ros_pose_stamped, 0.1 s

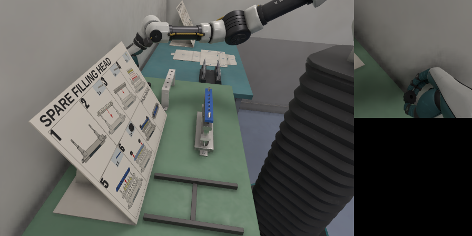R 485 -662 74, 0 0 -100, 87 -50 0, 22, tips 15 27 124, 24 65 125, 7 63 125, -10 40 59, -21 40 54. Base. Camera 841 107 470, -52 -62 -59, -79 61 6
pose: {position: {x: 0.4850, y: -0.6622, z: 0.0742}, orientation: {x: 0.865, y: 0.501, z: -0.001, w: 0.002}}
gripper: {position: 0.0222}
thumb: {thumb_x: 0.0155, thumb_y: 0.0269, thumb_z: 0.1243}
index: {index_x: 0.0239, index_y: 0.0653, index_z: 0.1249}
middle: {middle_x: 0.0067, middle_y: 0.0629, middle_z: 0.1252}
ring: {ring_x: -0.0098, ring_y: 0.0402, ring_z: 0.0593}
little: {little_x: -0.0211, little_y: 0.0396, little_z: 0.0538}
base: {forward: 0.0000, left: 0.0000, turn_left: 0.000}

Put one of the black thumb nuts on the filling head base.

pose: {position: {x: 0.4849, y: -0.6586, z: 0.1271}, orientation: {x: 0.863, y: 0.505, z: 0.001, w: -0.002}}
gripper: {position: 0.0072}
thumb: {thumb_x: 0.0166, thumb_y: 0.0412, thumb_z: 0.1208}
index: {index_x: 0.0228, index_y: 0.0590, index_z: 0.1239}
middle: {middle_x: 0.0063, middle_y: 0.0555, middle_z: 0.1221}
ring: {ring_x: -0.0098, ring_y: 0.0412, ring_z: 0.0570}
little: {little_x: -0.0207, little_y: 0.0394, little_z: 0.0524}
base: {forward: 0.0001, left: -0.0001, turn_left: 0.000}
